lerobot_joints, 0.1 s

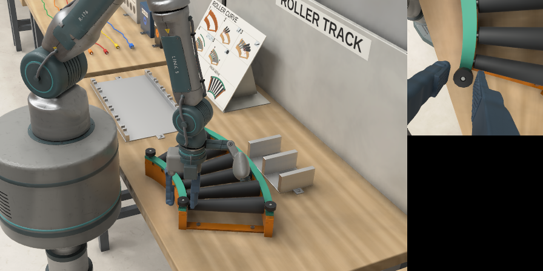R joints 64 33 133 -1 14 69, 195 -345 934, -1 1 -100, 73 -68 -1, 41. Torso joints 295. Base. Camera -534 -1235 1838, 56 65 -52, 77 -64 3
{"j1.pos": 64.4, "j2.pos": 33.3, "j3.pos": 133.2, "j4.pos": -0.6, "j5.pos": 13.9, "j6.pos": 69.0, "grip.pos": 45, "t1.pos": 294.8, "forward.pos": 0.0, "left.pos": 0.0, "turn_left.pos": 0.0}

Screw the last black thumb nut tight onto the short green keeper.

{"j1.pos": 63.4, "j2.pos": 33.0, "j3.pos": 134.2, "j4.pos": 0.6, "j5.pos": 13.1, "j6.pos": 38.7, "grip.pos": 45, "t1.pos": 294.8, "forward.pos": 0.0, "left.pos": -0.1, "turn_left.pos": 0.0}
